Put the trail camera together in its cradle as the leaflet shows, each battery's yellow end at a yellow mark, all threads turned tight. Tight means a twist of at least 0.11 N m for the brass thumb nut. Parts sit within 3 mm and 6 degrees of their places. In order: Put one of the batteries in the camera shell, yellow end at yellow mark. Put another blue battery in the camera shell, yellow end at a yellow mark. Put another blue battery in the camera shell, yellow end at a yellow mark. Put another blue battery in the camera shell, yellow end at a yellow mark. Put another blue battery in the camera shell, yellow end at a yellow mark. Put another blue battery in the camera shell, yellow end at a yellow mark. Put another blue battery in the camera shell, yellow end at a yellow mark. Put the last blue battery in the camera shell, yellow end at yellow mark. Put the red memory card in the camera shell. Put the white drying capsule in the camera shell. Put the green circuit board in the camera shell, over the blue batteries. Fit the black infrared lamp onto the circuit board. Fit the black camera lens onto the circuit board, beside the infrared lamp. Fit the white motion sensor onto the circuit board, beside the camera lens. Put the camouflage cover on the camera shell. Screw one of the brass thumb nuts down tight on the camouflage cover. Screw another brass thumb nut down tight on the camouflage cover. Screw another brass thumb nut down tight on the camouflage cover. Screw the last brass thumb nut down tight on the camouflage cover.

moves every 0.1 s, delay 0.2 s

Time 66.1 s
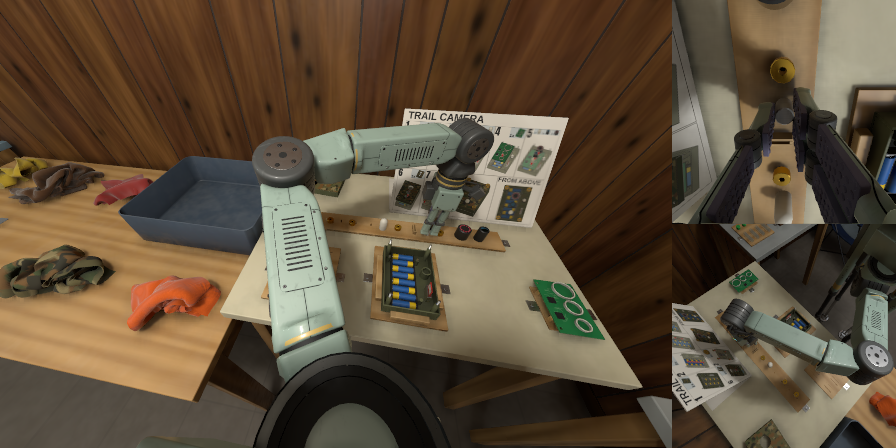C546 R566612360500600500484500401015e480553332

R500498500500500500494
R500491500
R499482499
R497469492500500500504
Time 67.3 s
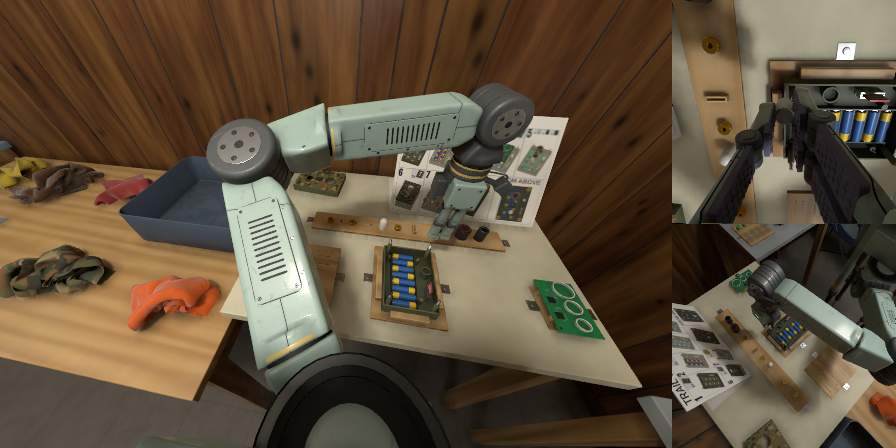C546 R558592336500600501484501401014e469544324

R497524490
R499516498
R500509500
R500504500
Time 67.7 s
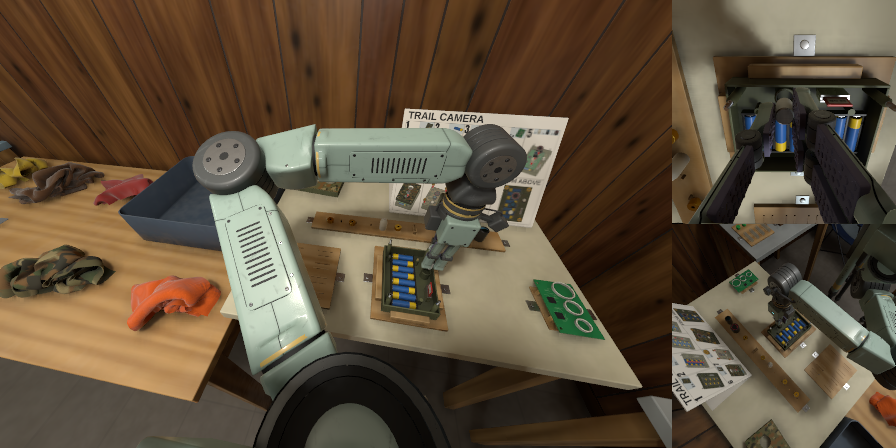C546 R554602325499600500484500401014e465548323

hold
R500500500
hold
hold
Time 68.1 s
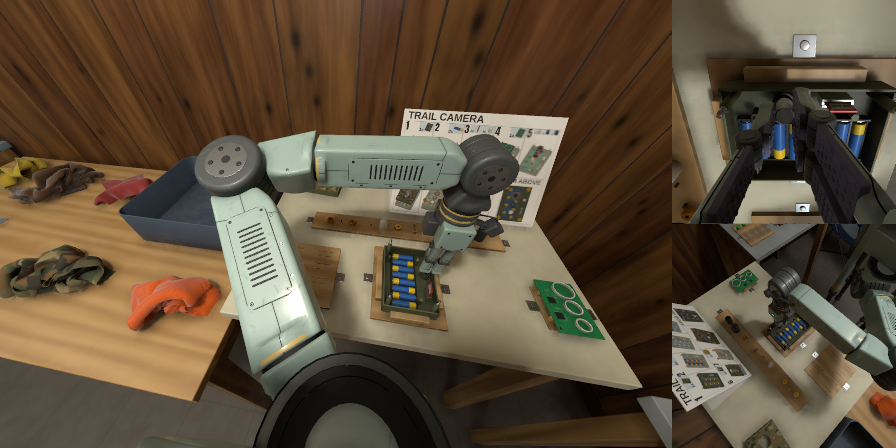C546 R554605325500600500484500401014e464549324

hold
R501501500
R501504500
R500506500
R500506500
R500505500
R500504500
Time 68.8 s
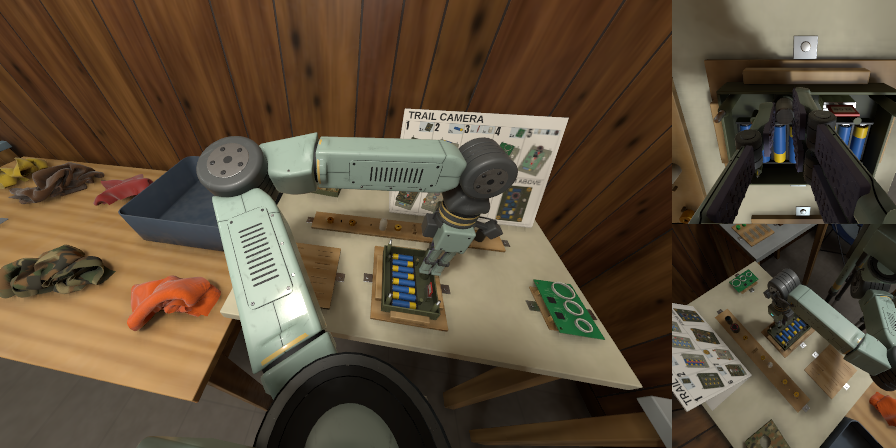C546 R555606325500600500484500401014e465549324

R500503500
hold
hold
hold
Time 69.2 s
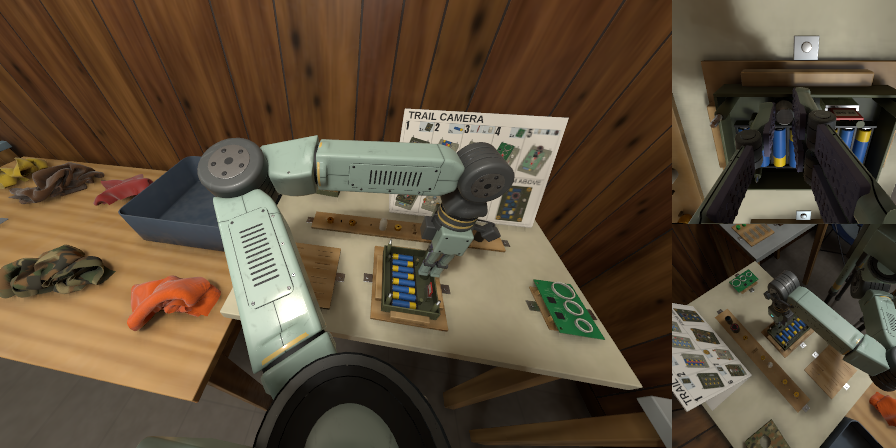C546 R555608325500600500484500401014e464550324

R500497500
R500493500
R500492500
R500493500
R500496500
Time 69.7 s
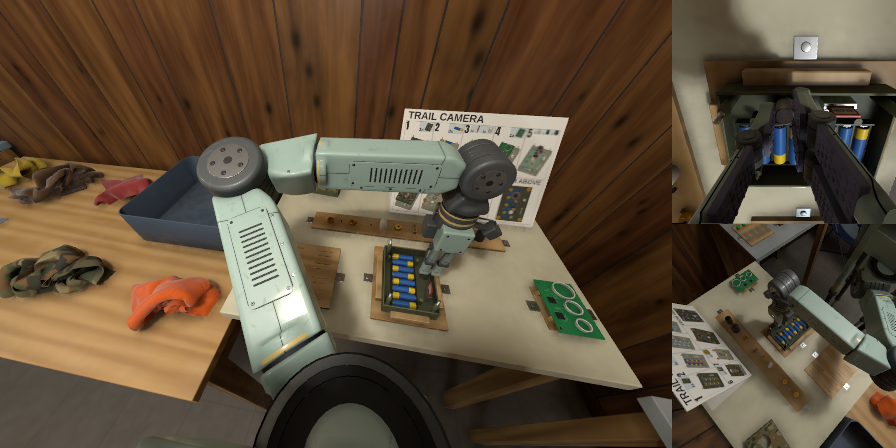C546 R555606325500600500484500401014e465550324

hold
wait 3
R500501501
R500503501
R500505500
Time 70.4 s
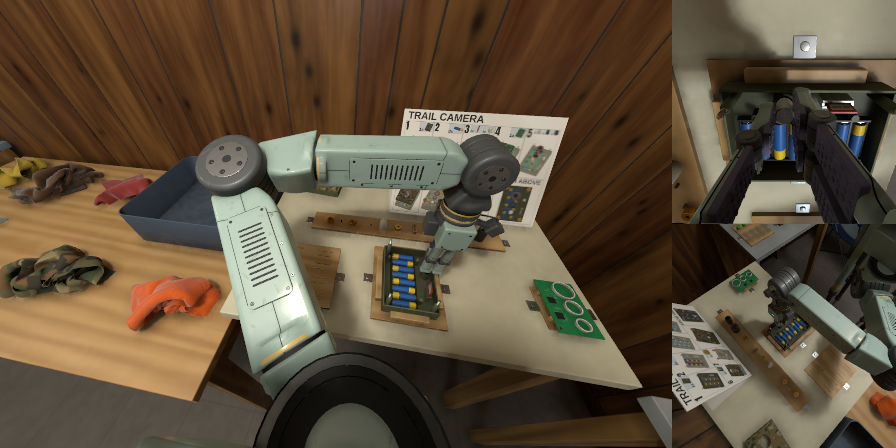C546 R555605325500600500484500401014e465549324

R500506499
R500506500
R500504500
R500503500
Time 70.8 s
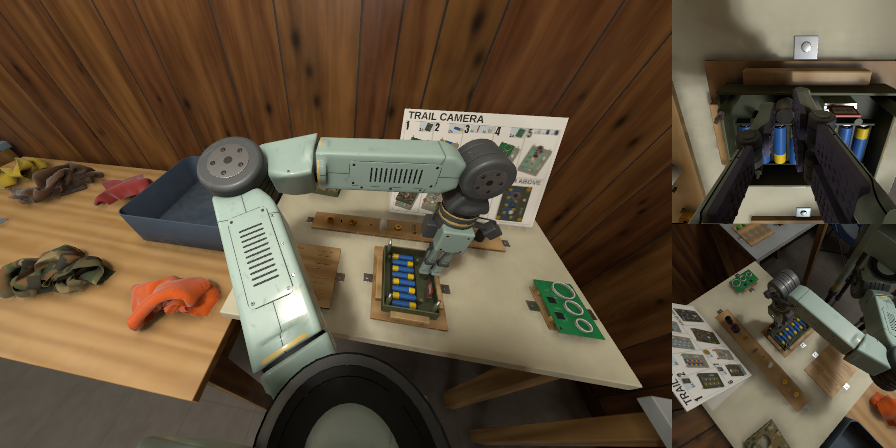C546 R555607325500600500484500401014e465550324

hold
hold
hold
R500500500500500500510
R500500500500500500507
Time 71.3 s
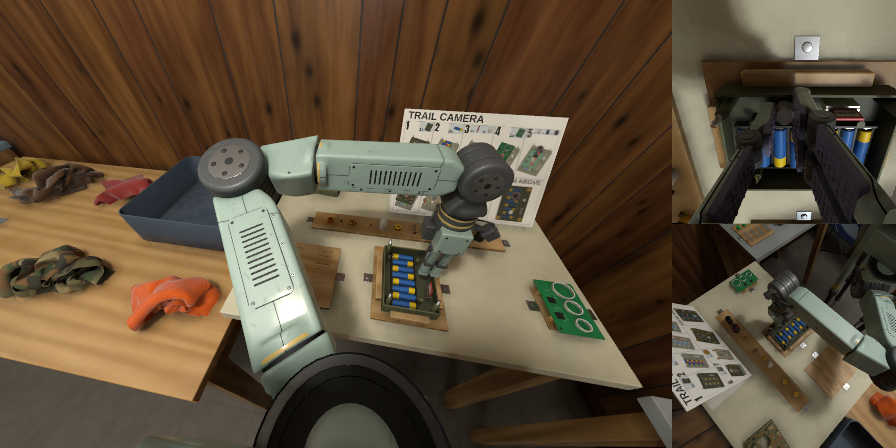C546 R555608325500600500484500401014e465550324

hold
hold
R500494500500501500500
R501484500500504500500
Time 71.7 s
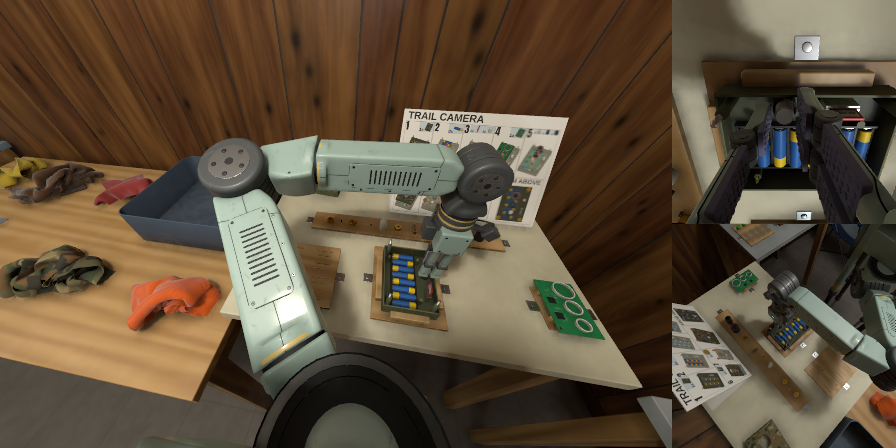C546 R555608325500600500484500401021e464550324

R514480496500512500500
R537484489500525500500
R556492484500534500520
R562499482500537500500
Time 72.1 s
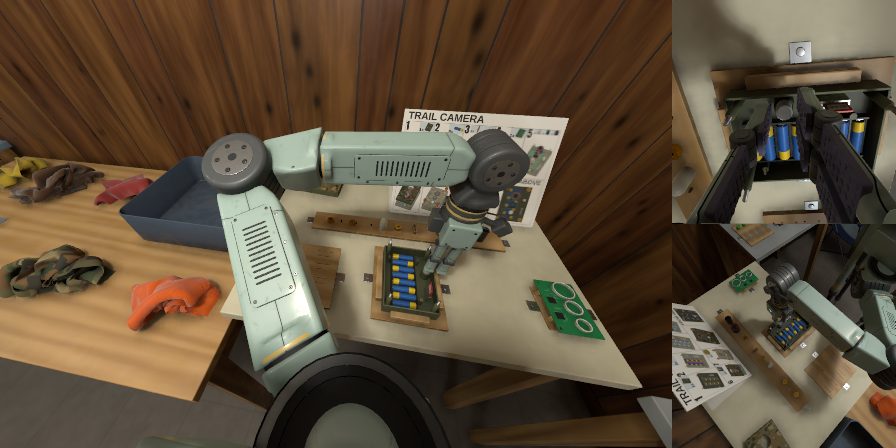C546 R559602324500600500472500404021e467549325

R565503481500539500500
R565505481500538499500
R564505481500538499500
R564505481500538499500
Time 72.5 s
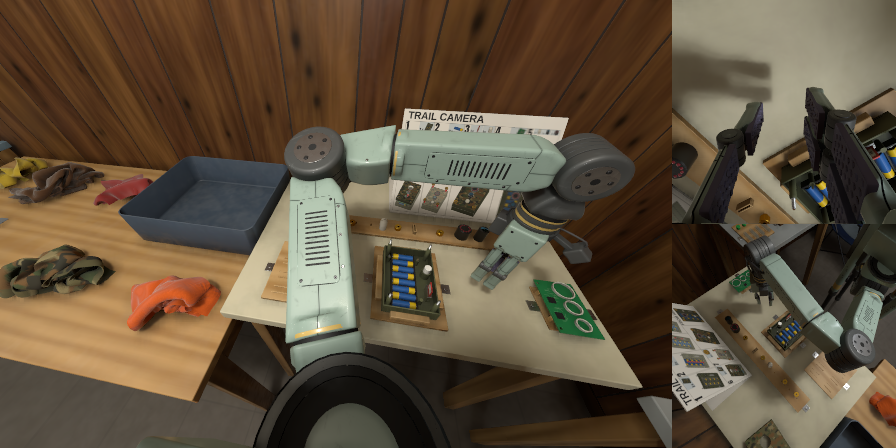C546 R585601316499600500426499433040e494550333

R565505481500538499500
R566505481500539499500
R556507484501534499500
R541509489501526498500
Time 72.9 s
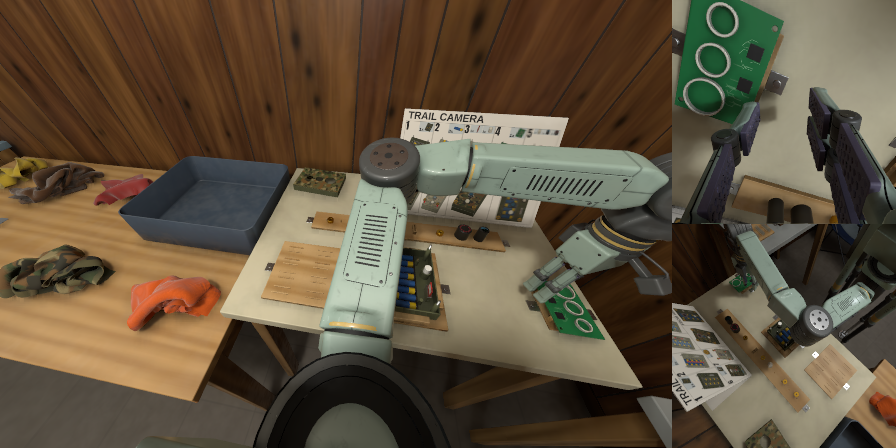C546 R613603309499600499402499483041e523554333

R523510494500515498500
R509509498500506499500
R502506500
R500503501
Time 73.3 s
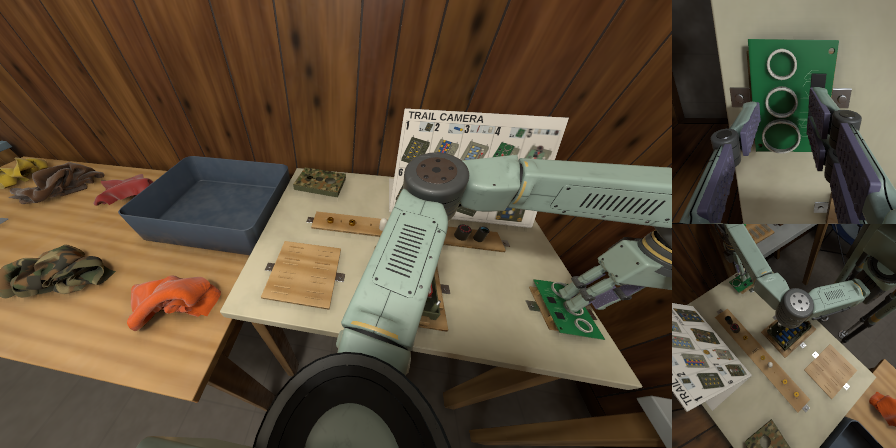C546 R628607304499600500401499515041e541557328

hold
hold
hold
R500505501
R500510501
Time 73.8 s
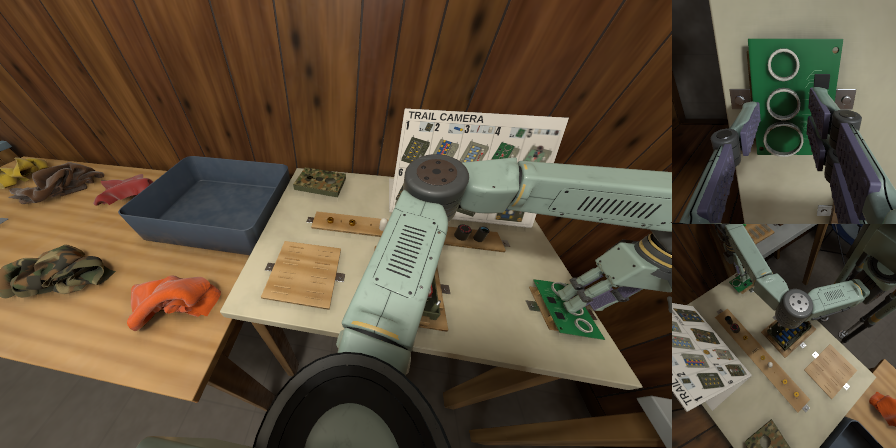C546 R628608305500600500401500515041e542558328

R499512501
R500509500
R500505500
R500503500500500500480
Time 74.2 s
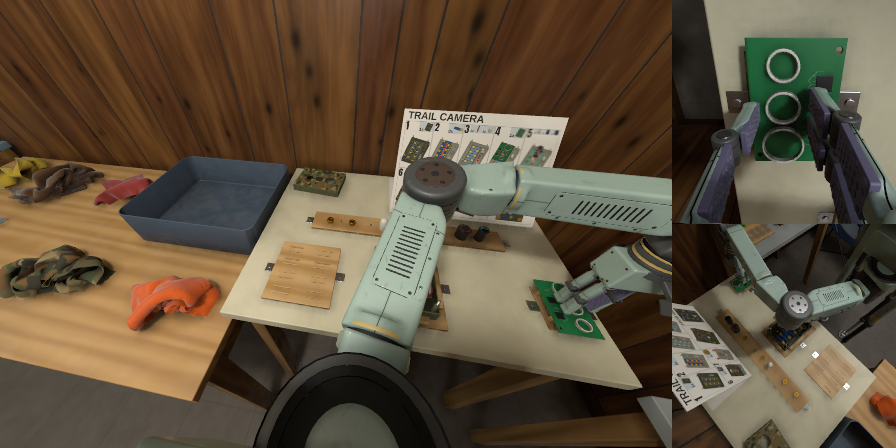C546 R628611305500600500401500515041e541560329

hold
hold
hold
hold
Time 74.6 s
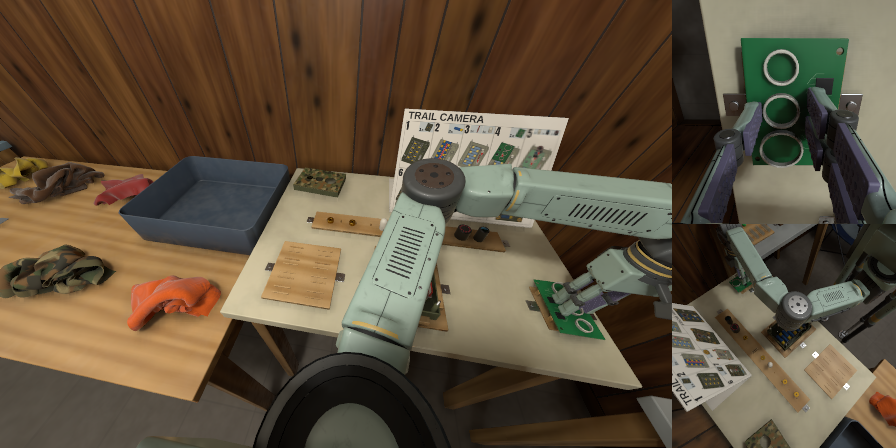C546 R628612305500600500401500515035e541560329

hold
R500500500
R500492500
R497481501
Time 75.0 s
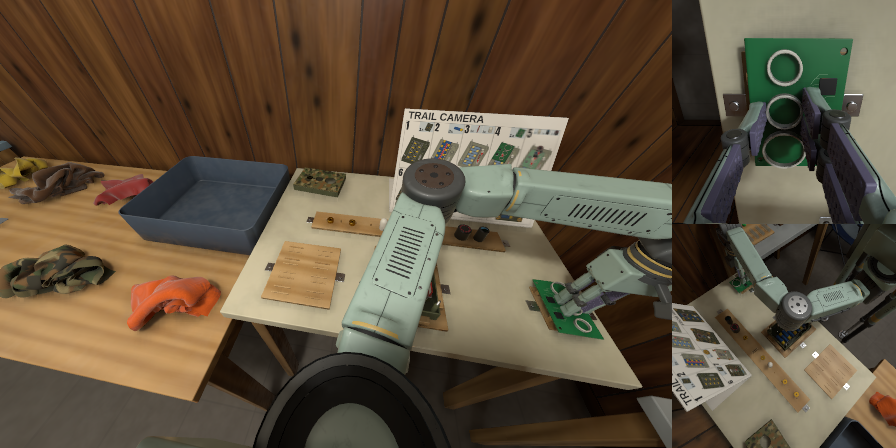C546 R628613305500600500401500515030e541560329

R482471503
R465466507
R451473510
R443483511
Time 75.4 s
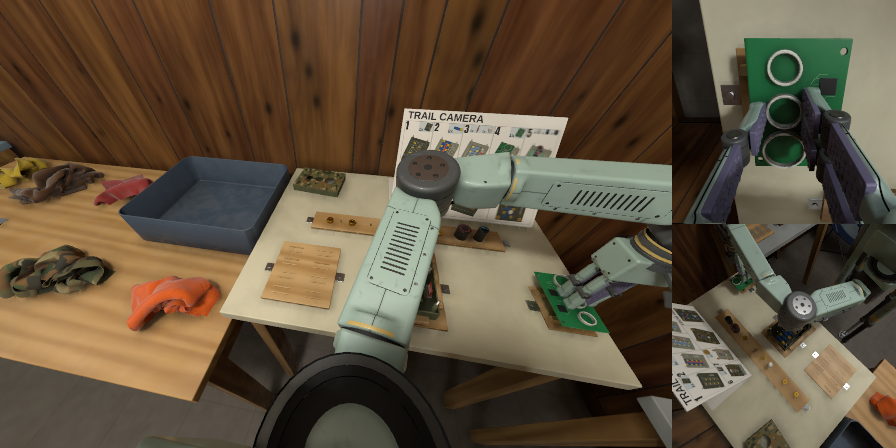C546 R623604306500600500401500515030e538557329

R437488512
R435489512
R436489512e435491501
R438490512e435489495
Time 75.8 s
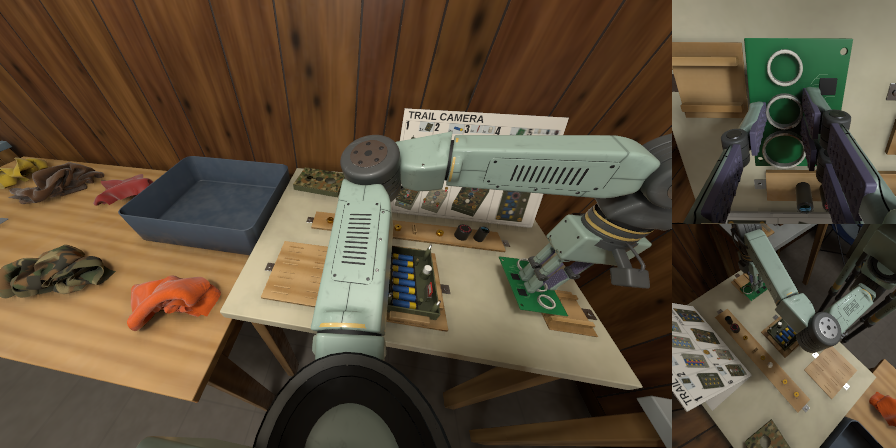C546 R598596310501600501401501515030e516553334

R438489512e436495492
R438490512e437500488
R438494512e433494479
R437500512e433500475
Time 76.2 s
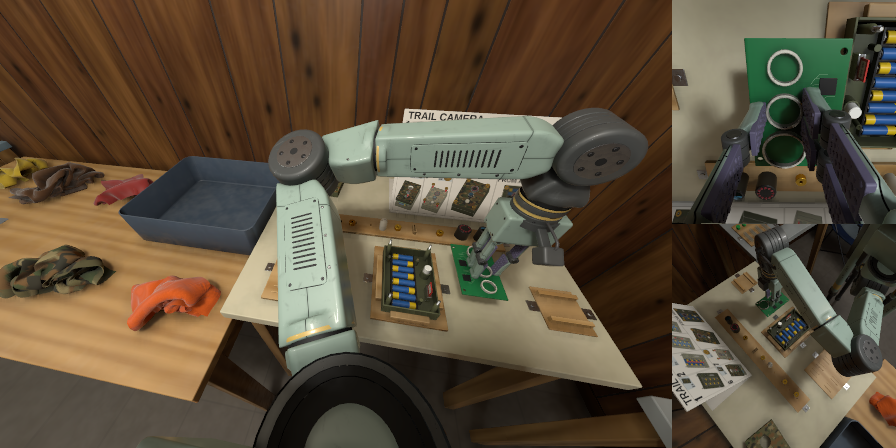C546 R572592315501600500401501515030e488551333

R444515510e443513478
R456531508e451511477
R474534505e469505483
R490527502e486505493
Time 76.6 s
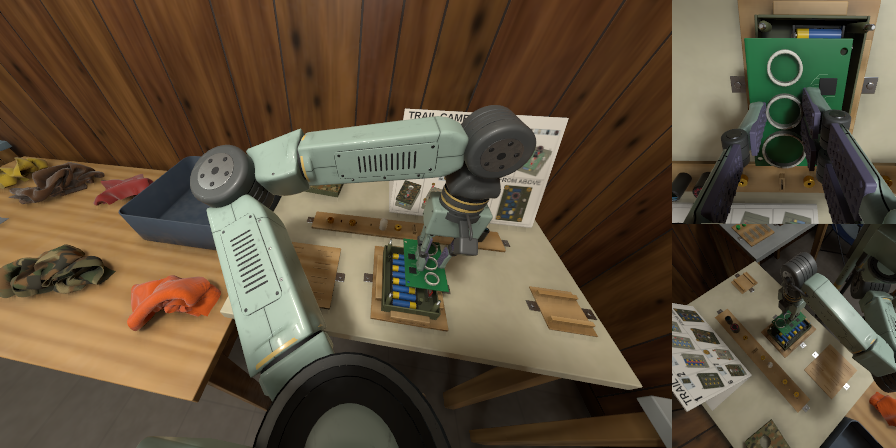C546 R548595319501600500401501515030e462552324

R498519501
R500511500500501500500
R500503500
hold
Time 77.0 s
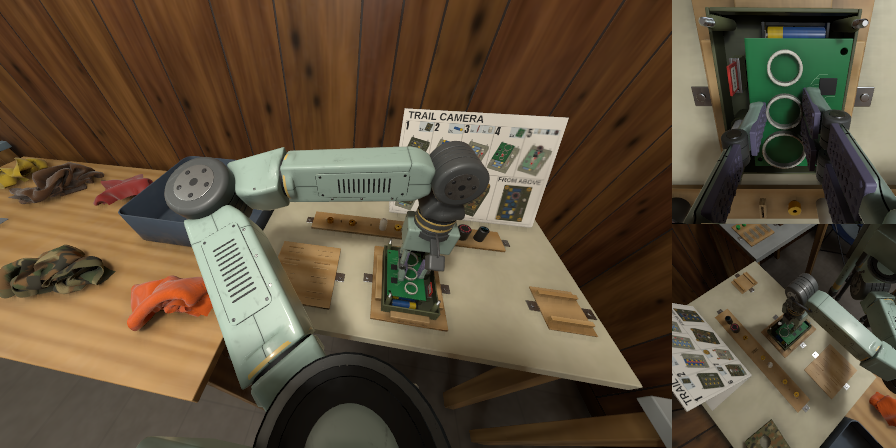C546 R543606320500600500401500515030e453555319

hold
R501501500
R502501501
R501502501
R501504501
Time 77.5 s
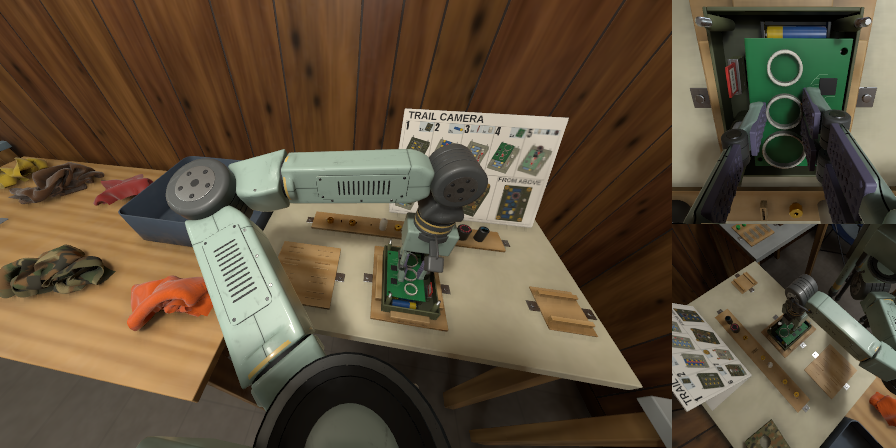C546 R543606320500600500401500516030e453556319

R500505500
R500505500
R500505500
R500504500
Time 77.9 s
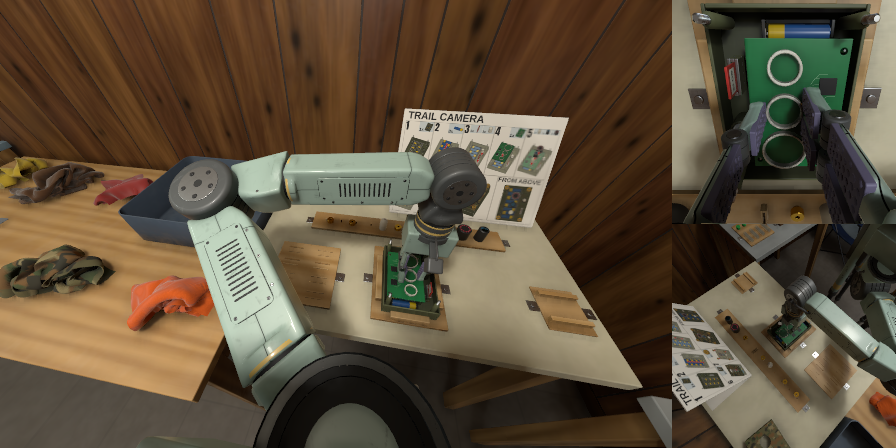C546 R543608320500600500401500516030e454556320

R500503500
R500502500
hold
R500500500
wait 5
R500500500500501500510
R500500500500501500508
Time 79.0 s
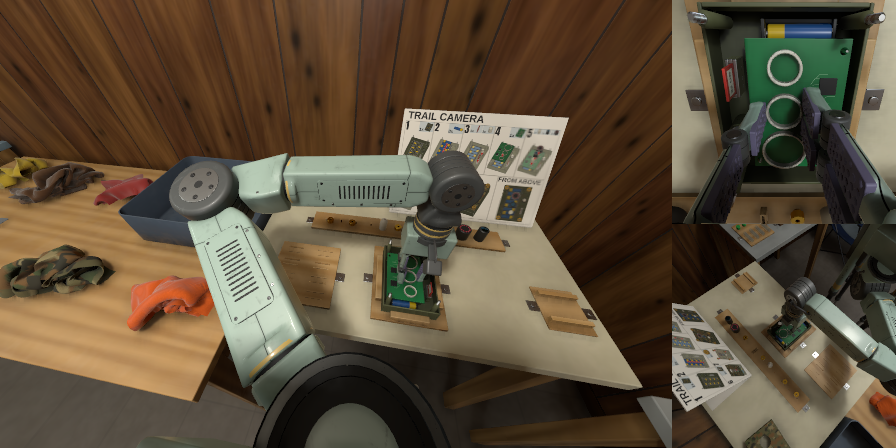C546 R543609320500600500401500516030e454557320

R500500500500500500500
hold
R501495500500498500500
R501485500500495500500
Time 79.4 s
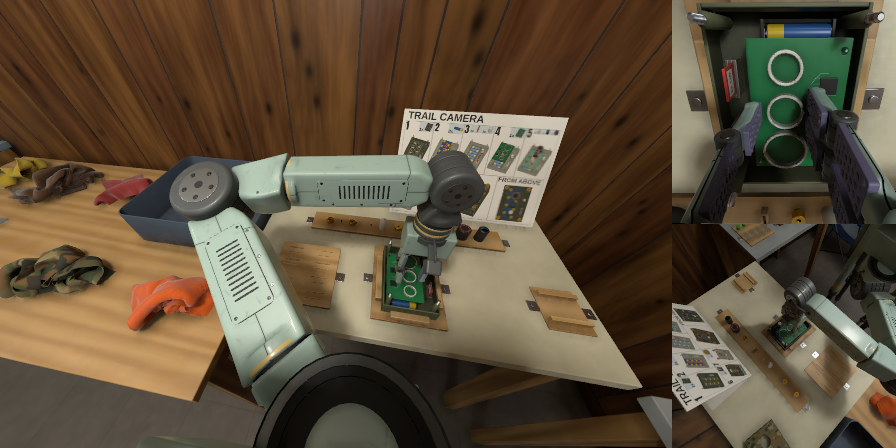C546 R543609320500600500401500517038e454557320

R509475507500485500500
R524469519500470500500
R539475530500459500506
R548489537500455500500e548485519
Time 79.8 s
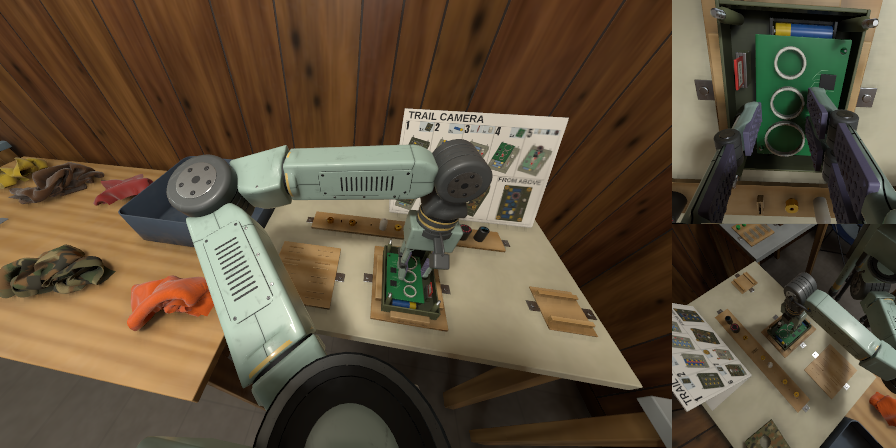C546 R545603322500600500400500506038e455553320

R552501540500454500500e552497522
R555507543501453499500e555499519
R554508542502453499500e555507518
R553507541501453500500e556510515
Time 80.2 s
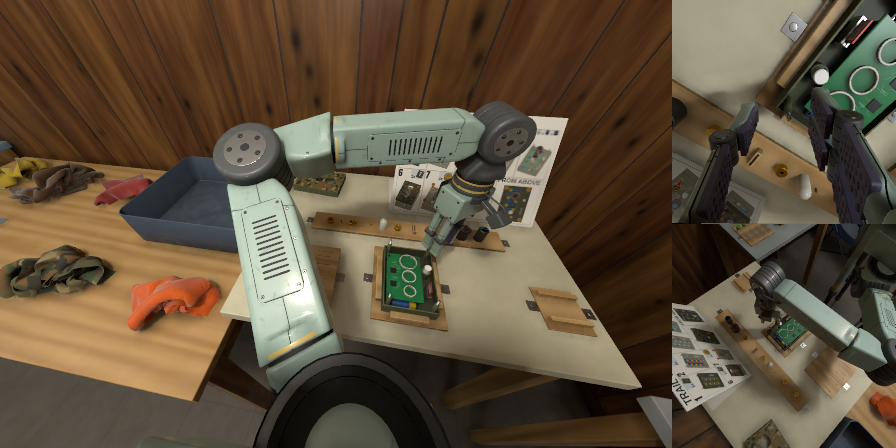C546 R563597336499600499416499446044e475545327

R546509536501459500500
R533512526502470499500
R518511515502482499500
R507510507501492499500
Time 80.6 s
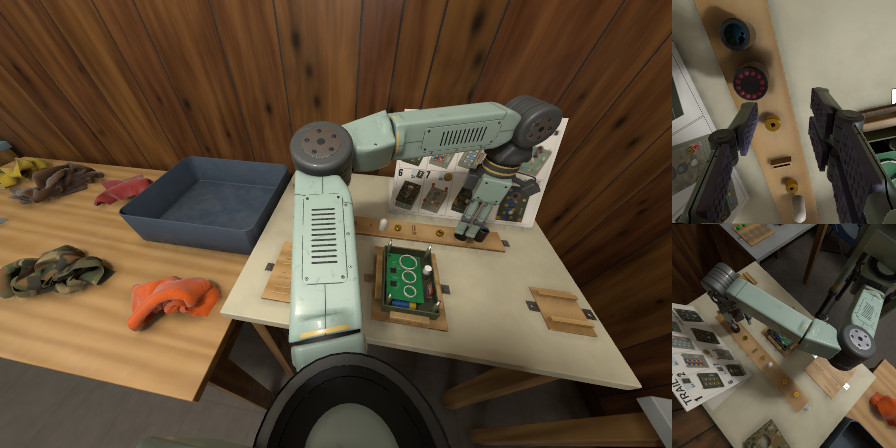C546 R585600353499600499467498406044e498547333

R502508502
hold
hold
hold
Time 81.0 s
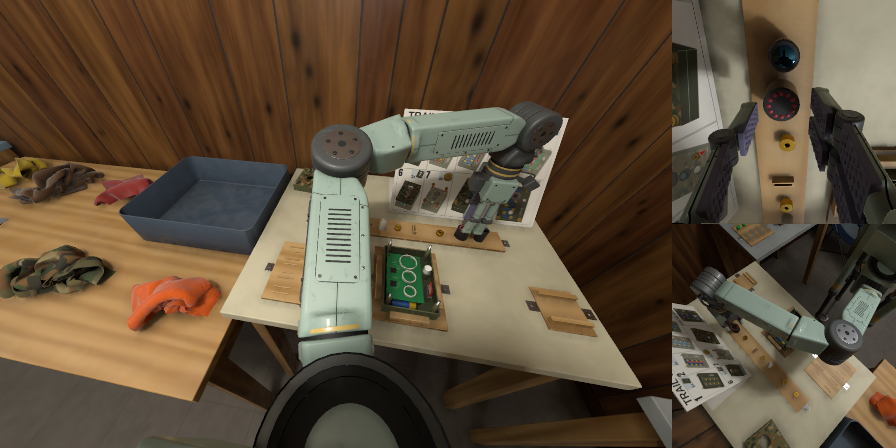C546 R590604358500600500483500401044e503549334

R499506501
R499512502
R499515501
R500514500
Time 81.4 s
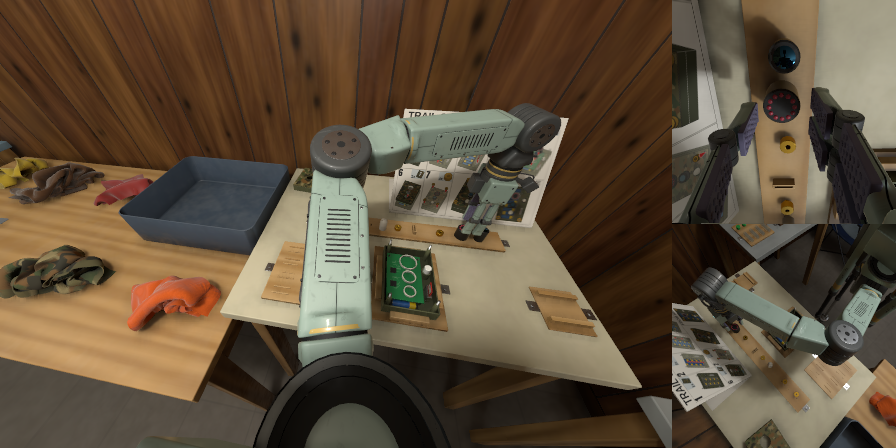C546 R590605358500600500483500401044e502549334

R500511500
R500508500
R500505500
R500503500500500500484
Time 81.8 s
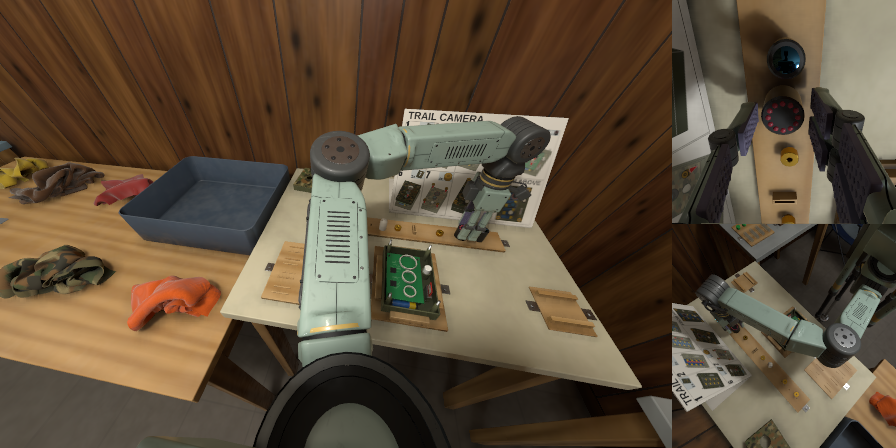C546 R590611358500600500483500401044e502552335

hold
hold
hold
hold
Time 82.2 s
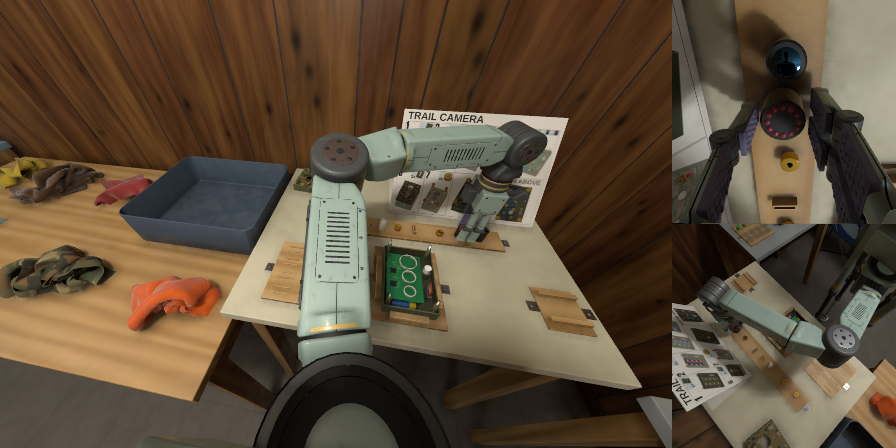C546 R590612358500600500483500401041e502553335

hold
R500498500500499500500
R499489500500496500490
R496479498500491500500
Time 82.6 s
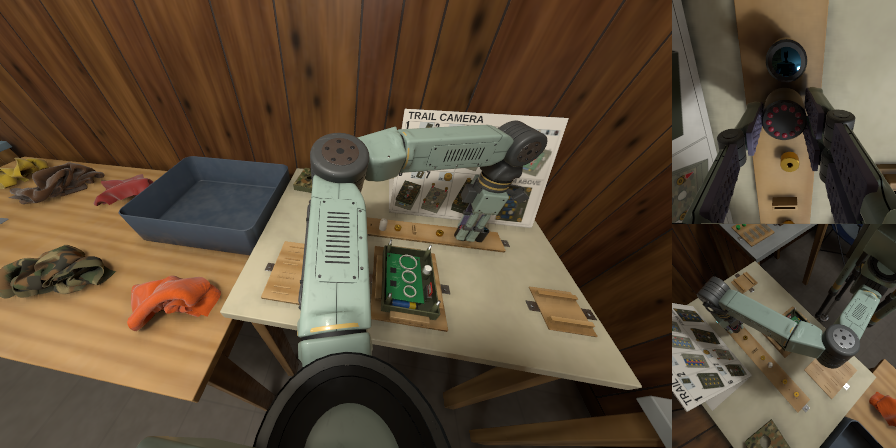C546 R590612358500600500483500401034e502553335

R483469490500478500500
R467464480500464500500e467482491
R454469472500456500500e453487489
R446479468499453501500e446495488
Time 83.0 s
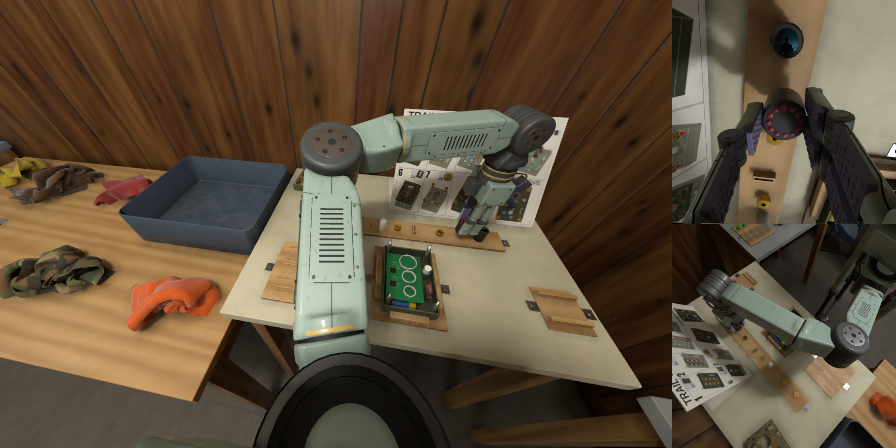C546 R585602355500600501506501400034e499547333

R444485467498453501500e445494483
R443488466498452501500e445500481
R444498467499452500500e445501476
R448511469499454500500e448498471
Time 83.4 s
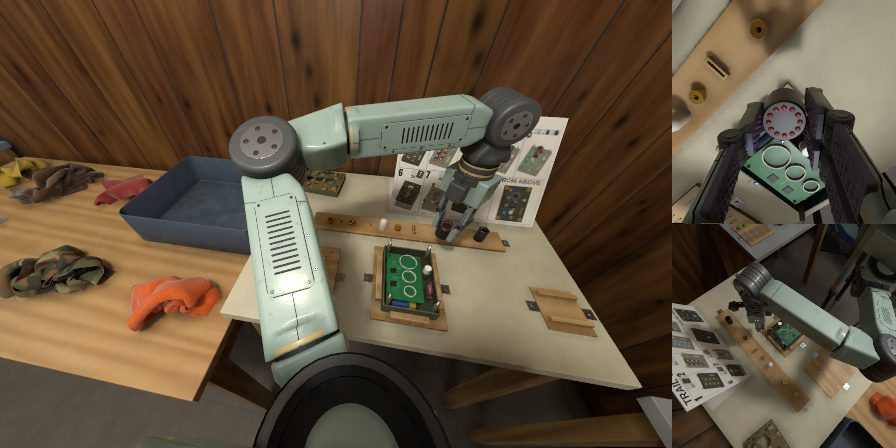C546 R563593342500600501567500426034e477543327

R466522479499464501500e466503481
R484526490498475501500e484518498
R496521497499488501500e495519506
R499513500500496500500
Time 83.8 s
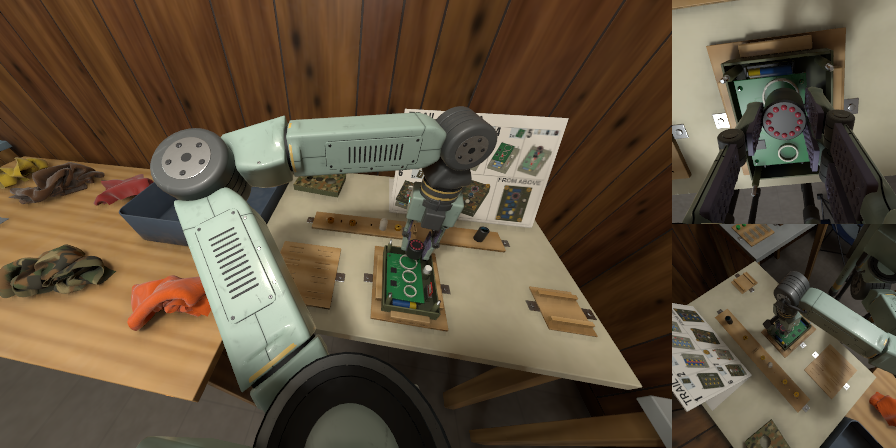C545 R545599331500600501597500477034e457544317

hold
R500501500
hold
hold
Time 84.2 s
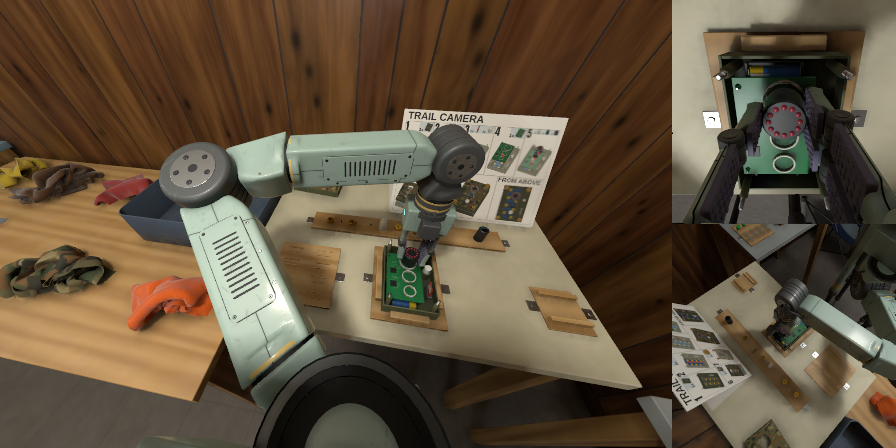C546 R545603330500600501599500484034e455549318

hold
R500500501
R500501501
R500503501
R500505500
R500506500
R500504500
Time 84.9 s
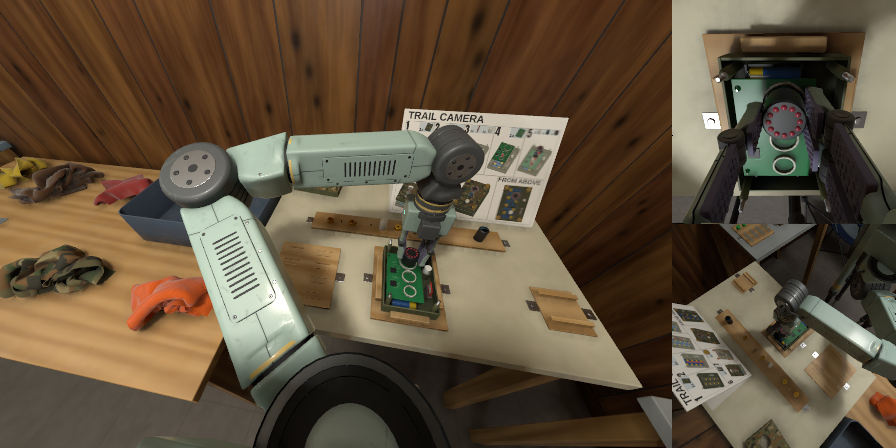C546 R545604331500600501599500483034e455549318

hold
hold
R500500500500500500510
R500500500500500500508
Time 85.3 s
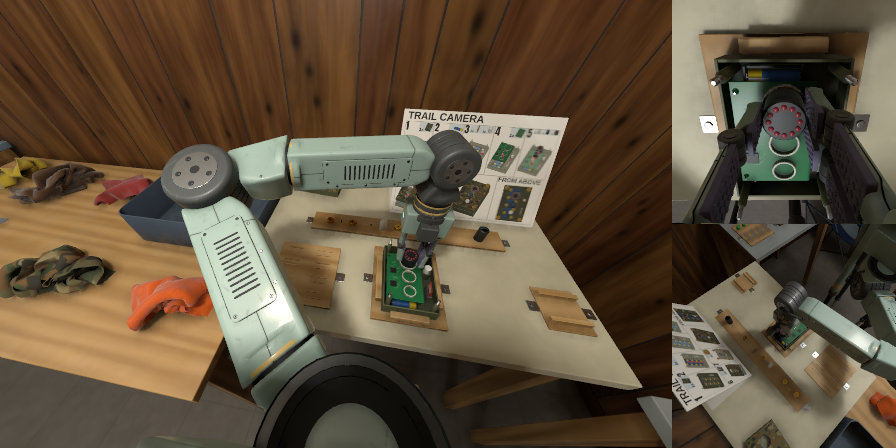C546 R545606331500600500599500483034e455550319

hold
hold
hold
R500493500
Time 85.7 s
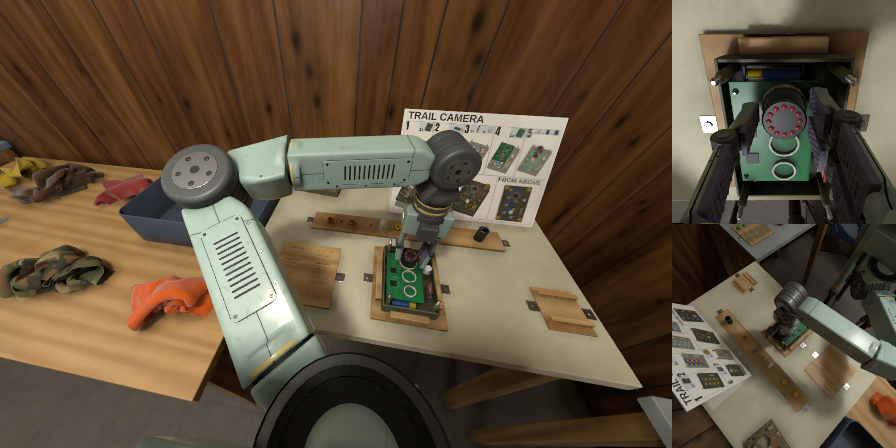C546 R545606331500600500599500483042e455550319

R501485500
R511475504
R525469511500500500492
R540477517
